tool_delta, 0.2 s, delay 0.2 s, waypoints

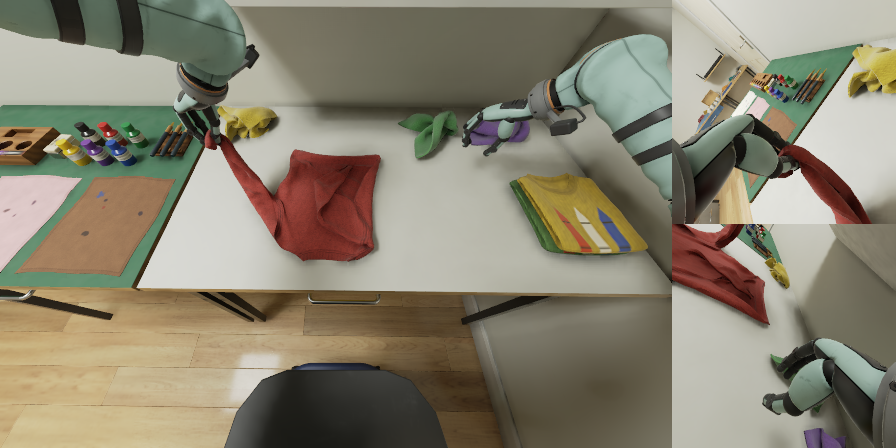R 316 331 414, 0 100 0, -72 0 69, 33, tips 13 16 104, 17 62 106, 3 62 105. L -245 284 378, 0 100 0, 98 0 -22, 0, tips 13 -32 105, 19 -44 106, 3 -37 105. Base. Head 0 41. Camera 1223, 0 85 53, 100 0 0

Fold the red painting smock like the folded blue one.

R501500500500500499501t500500500i500500500m500502499 L503468537499500494500t506458472i496529482m502513491 B501500500 E500500
